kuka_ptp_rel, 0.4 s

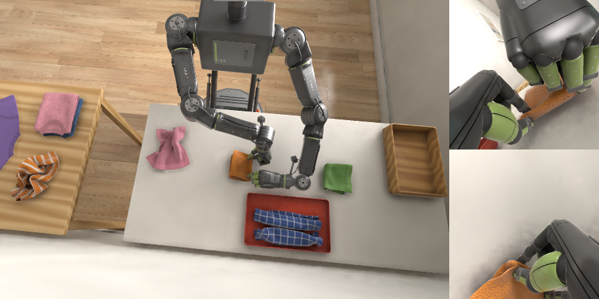R joints 79 -13 -93 66 71 -80 -18, 445 131 23, 24 -55 -80, -1 82 -57, 0, tips 14 35 125, 17 53 125, 7 45 63, -10 43 56, -22 41 51. L joints 50 31 -52 47 141 -80 -102, 532 130 21, 0 -72 -69, 0 69 -72, 0, tips 14 -38 124, 16 -55 127, 6 -45 63, -10 -43 56, -22 -42 51. Torso joints 370. Base. Camera 751 34 1125, -29 -3 -96, -10 99 0

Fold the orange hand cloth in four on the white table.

R: PTP_REL {A1 0.37, A2 0.30, A3 0.24, A4 0.56, A5 0.20, A6 -0.34, A7 0.14}
R: GRIP(17.7)
R: SET_thumb({thumb_x -4.4, thumb_y -48.8, thumb_z 15.9})
R: SET_index({index_x -8.0, index_y 51.3, index_z 18.3})
R: SET_middle({middle_x -0.5, middle_y -1.3, middle_z 8.2})
R: SET_ring({ring_x 0.2, ring_y -3.4, ring_z 8.4})
R: SET_little({little_x -0.2, little_y -1.7, little_z 6.2})
L: PTP_REL {A1 0.51, A2 0.04, A3 -0.06, A4 0.00, A5 -0.14, A6 -0.56, A7 0.54}
L: GRIP(18.1)
L: SET_thumb({thumb_x -3.7, thumb_y 46.8, thumb_z 15.7})
L: SET_index({index_x -8.9, index_y -53.2, index_z 18.8})
L: SET_middle({middle_x 0.0, middle_y 1.1, middle_z 10.2})
L: SET_ring({ring_x 0.2, ring_y 2.1, ring_z 6.1})
L: SET_little({little_x 0.0, little_y 2.3, little_z 6.5})
